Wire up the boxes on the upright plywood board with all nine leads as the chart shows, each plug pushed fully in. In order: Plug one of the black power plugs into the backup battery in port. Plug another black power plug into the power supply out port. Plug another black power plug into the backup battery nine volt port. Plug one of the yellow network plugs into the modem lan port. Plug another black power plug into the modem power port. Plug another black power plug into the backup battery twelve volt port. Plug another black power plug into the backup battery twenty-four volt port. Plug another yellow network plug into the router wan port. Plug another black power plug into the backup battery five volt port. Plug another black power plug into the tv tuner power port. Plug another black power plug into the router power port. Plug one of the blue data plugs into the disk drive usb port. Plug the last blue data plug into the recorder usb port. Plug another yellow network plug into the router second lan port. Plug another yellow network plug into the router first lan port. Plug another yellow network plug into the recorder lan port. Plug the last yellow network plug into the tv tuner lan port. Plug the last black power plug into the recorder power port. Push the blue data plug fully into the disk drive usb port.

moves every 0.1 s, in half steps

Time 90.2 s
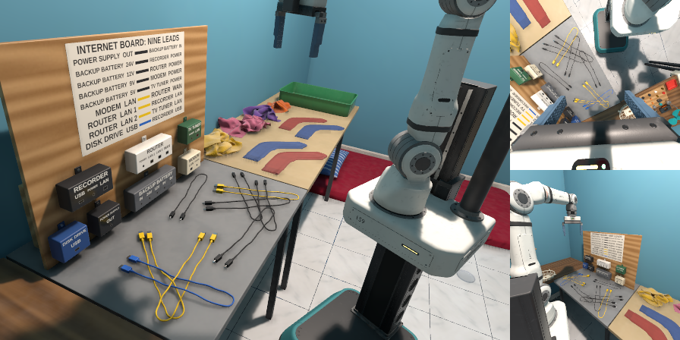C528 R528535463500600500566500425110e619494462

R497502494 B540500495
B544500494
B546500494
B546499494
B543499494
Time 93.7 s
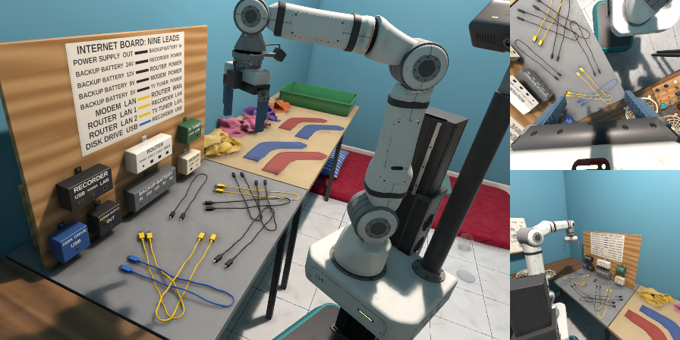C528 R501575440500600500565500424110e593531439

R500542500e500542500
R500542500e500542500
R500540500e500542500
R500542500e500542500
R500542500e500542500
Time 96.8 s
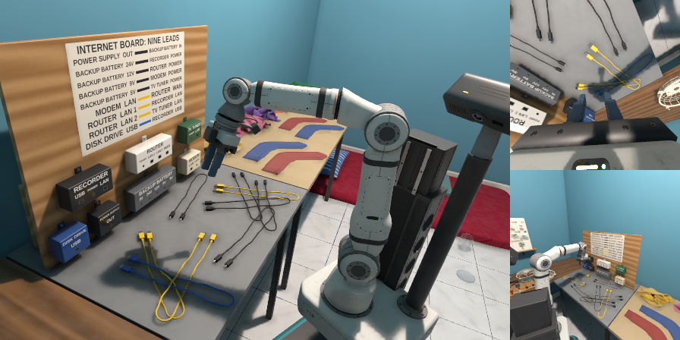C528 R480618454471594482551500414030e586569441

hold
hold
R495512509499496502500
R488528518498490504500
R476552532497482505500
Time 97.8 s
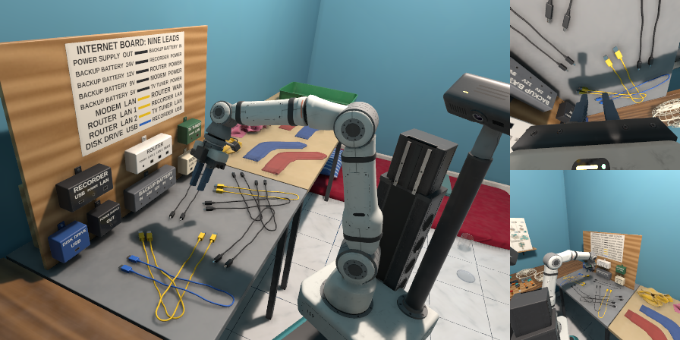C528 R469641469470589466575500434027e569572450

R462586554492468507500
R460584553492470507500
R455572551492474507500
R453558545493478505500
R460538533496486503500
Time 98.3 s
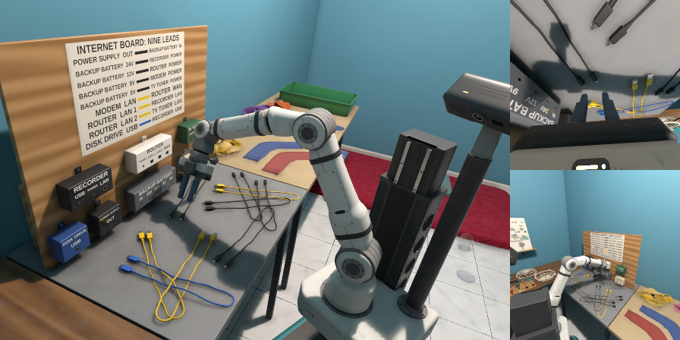C528 R457661483476585452590500456027e548584466

R471518521
R486504509499500502500
hold
R500498500500500500500
R500498500
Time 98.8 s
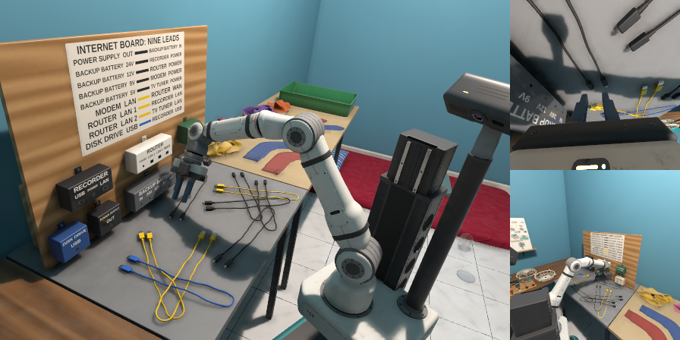C528 R454664485477584451591500458027e543588469

hold
hold
hold
R495508497500498500500
R488520493
R481534490500496500500
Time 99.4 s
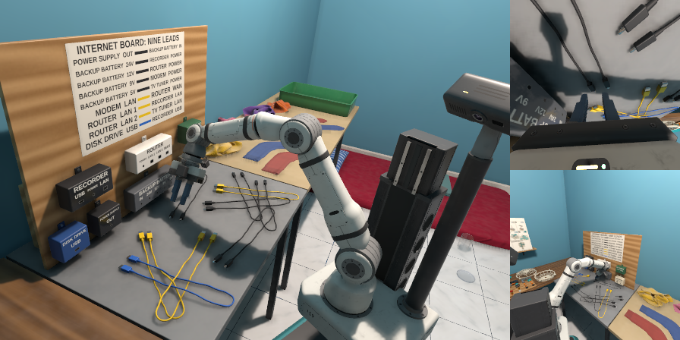C528 R452667484478584450591500459027e542589470

R480540487500494500500
R483538486
R489532487500498500500
R494522490
R497516494
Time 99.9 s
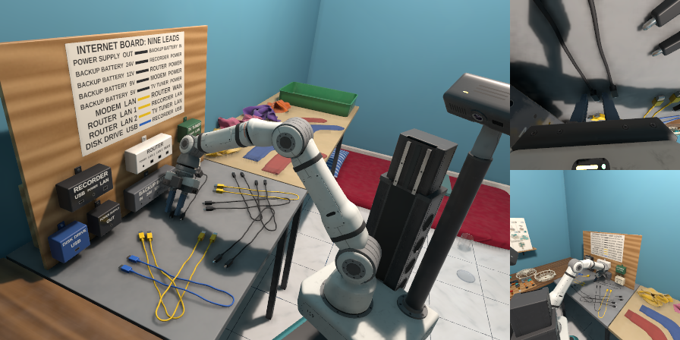C528 R448675481479584450592500462027e537593470

R497508496
hold
R501500498
hold
R500500500500500500474
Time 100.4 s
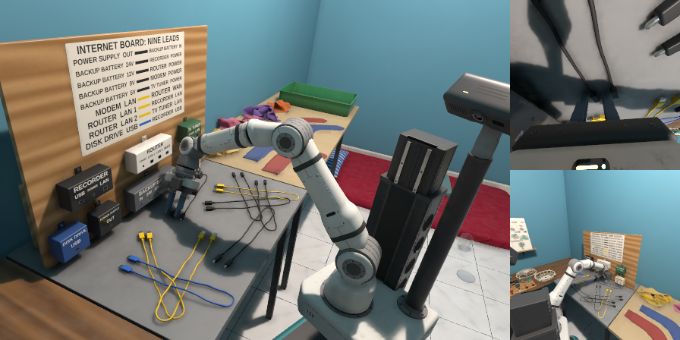C528 R448676481479584450592500462027e536593470

hold
R500500500
hold
hold
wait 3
R505488498
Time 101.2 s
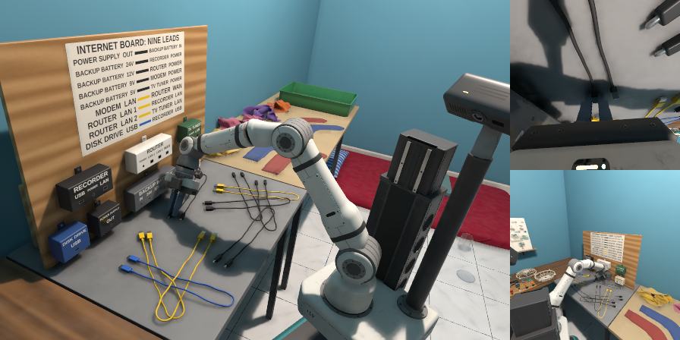C528 R448676481479584450592500462011e536593470

R513476493
R525462486500504500500
R533458481500512500500
R526462482500530500500
R509472482500546500500
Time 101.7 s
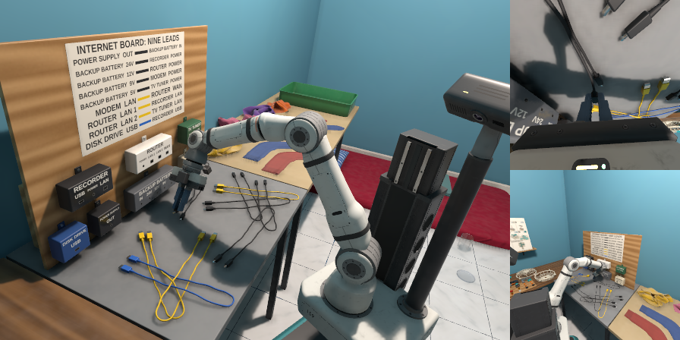C528 R454667477474584453587500452011e546585465

R492482485500558500500
R482488488503566499500
R477490492501570498500
R477490492500570500500
R477492492500570500500
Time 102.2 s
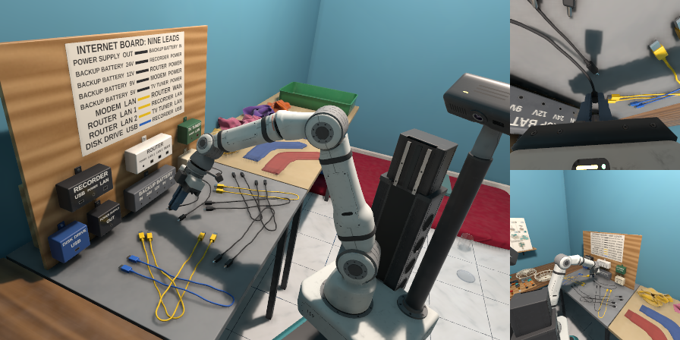C528 R450664474452584476545500410011e556577455

R476492489501570498500
R478492490501566498500
R480494491501562498500
R477494492500560500500
R473496495500560500500
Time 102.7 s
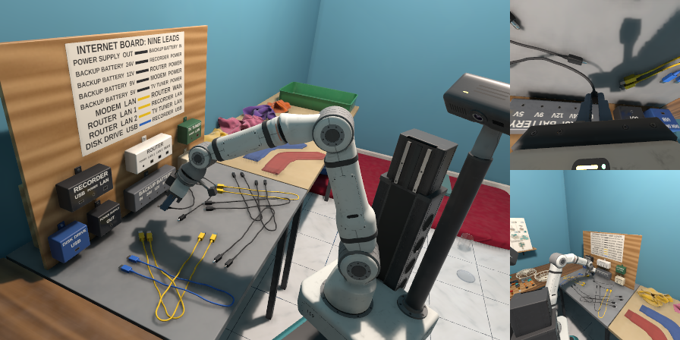C528 R444662472448585507486500401011e557576448

R468504501500550500500
R459514510500532500500
R460520515499518502500
R470516513
R485508508
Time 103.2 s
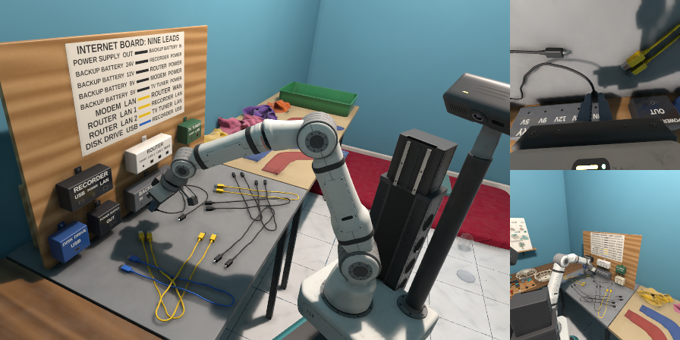C528 R434665474451585521460500408011e548580447

R494504503
hold
hold
hold
R493496505
R486494509502500501500
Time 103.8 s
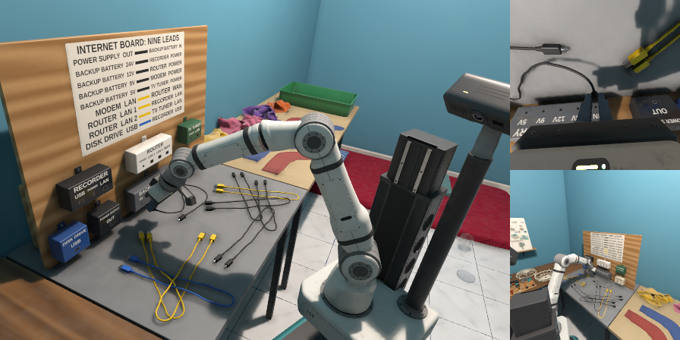C528 R433665474451585521460500408011e546581447

R484496509
R486498506
R487500507
R487500507
R487500507
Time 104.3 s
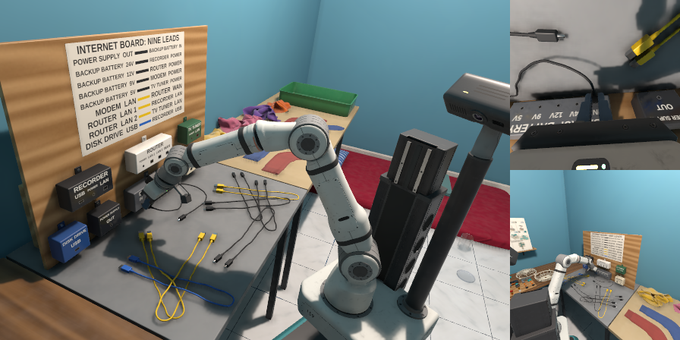C528 R429665476451585521460500408011e543583448

R486498506
R483498507
R482498508
R482500508
hold
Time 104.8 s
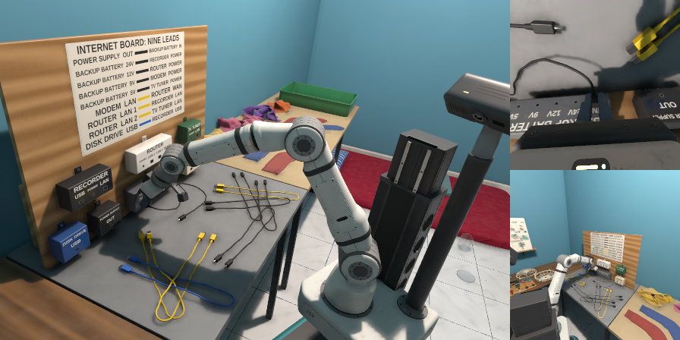C528 R427665477452585521460500408011e541584449

R495498502
R500498500
hold
hold
R500498500499500502510
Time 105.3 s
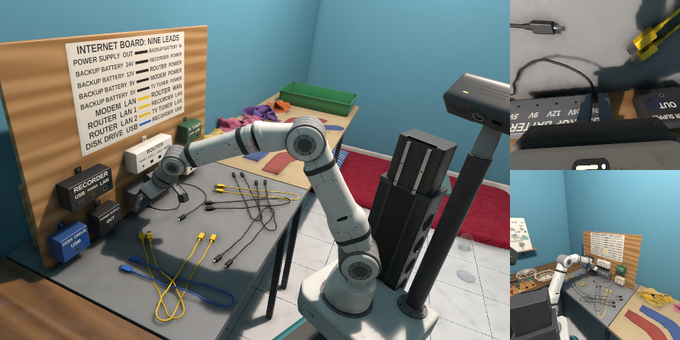C528 R427665477451584522460500408011e542584449

hold
hold
hold
hold
hold
R503498499
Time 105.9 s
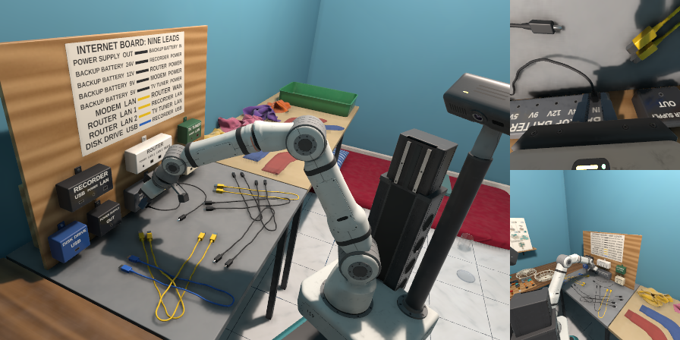C528 R427665477450584521460500408021e542584449

R506492497
R514482494500498500500
R532470487500496500500
R551462482500490500500
R567468481500476500500
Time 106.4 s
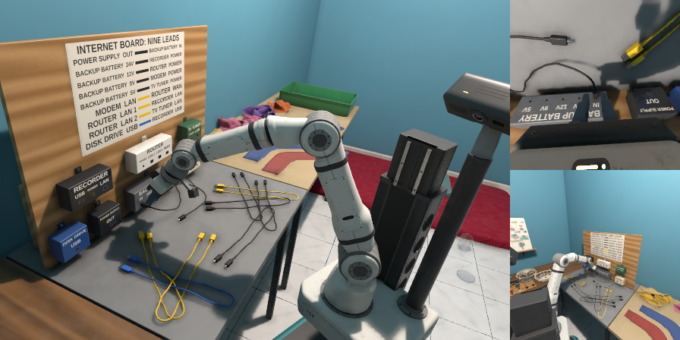C528 R436658474449584518466500406021e550579447

R572482489500460500500
R561494501500450500500
R545502508501444498500
R536506513501440498500
R534504516500434500500
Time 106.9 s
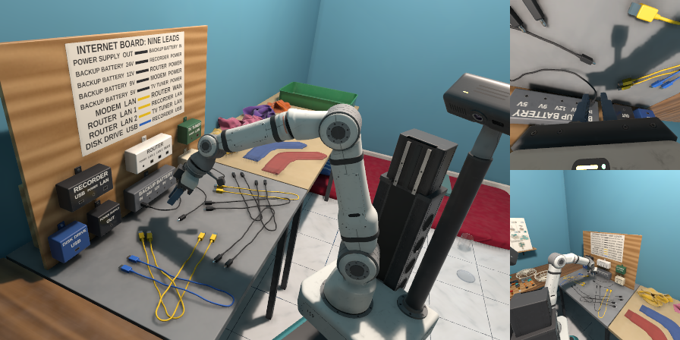C528 R450658475447584492514500401021e562574450

R533504518500432500500
R532506517500432500500
R533506515500432500500
R533508518500432500500
R526512519500438500500
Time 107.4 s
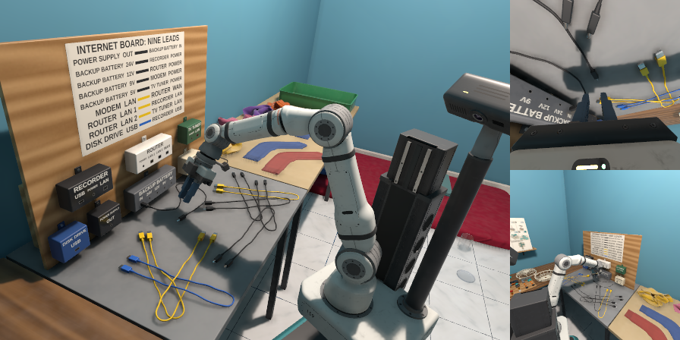C528 R459659480461584462570500428021e558577459

R519516519500444500500
R510520515498460499500
R504522509498478499500
R501516503500490500500
hold
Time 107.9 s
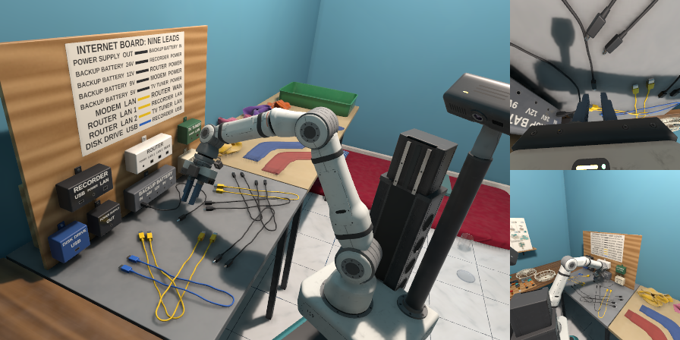C528 R461664483472584453586500449021e551582465

hold
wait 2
R496514495
R490530490
R486546483
R487550482500502500500
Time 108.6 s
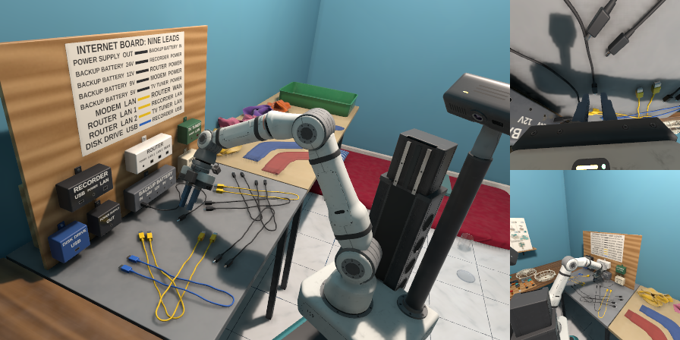C528 R459670481472584453586500449021e549583466

R490540485
R494526490
R497510494
hold
hold
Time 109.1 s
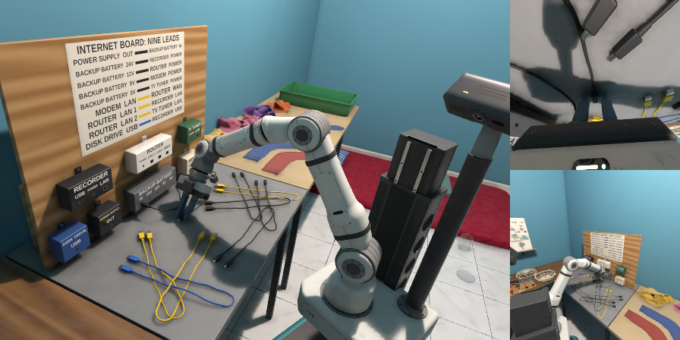C528 R457676478472584453586500448021e546585466

hold
R501500503500500500479
hold
R500500500
hold
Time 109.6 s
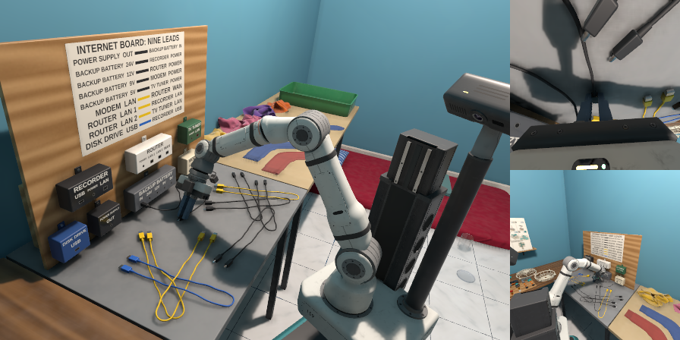C528 R457676478472584453586500448011e546585466

hold
hold
R500488500
R500470500
R499444497500502500500
R499428493500506500500
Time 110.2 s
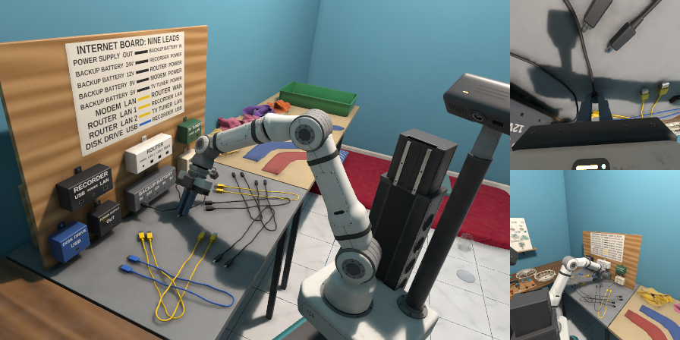C528 R457670478472584454585500448011e548583464

R496432478500520500500
R486448463500536500500
R471468448502552501500
R460486442502562501500
R452494440500566500500
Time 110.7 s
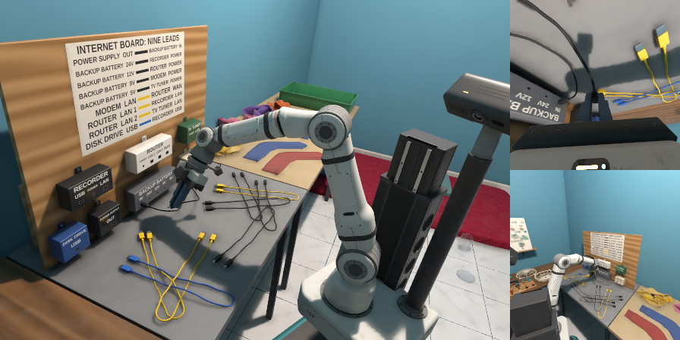C528 R452658468457584468560500420011e558577454

R449496443500566500500
R450498446500564500500
R452500449500560500500
R454502450500558500500
R456504451500556500500
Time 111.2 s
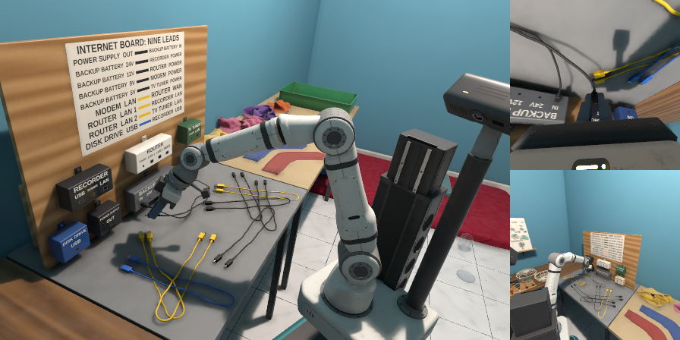C528 R439658453447585497507501400011e556576444

R455508453500554500500
R452516458500554500500
R448520465499550502500
R448524483499536502500
R453528502499520502500
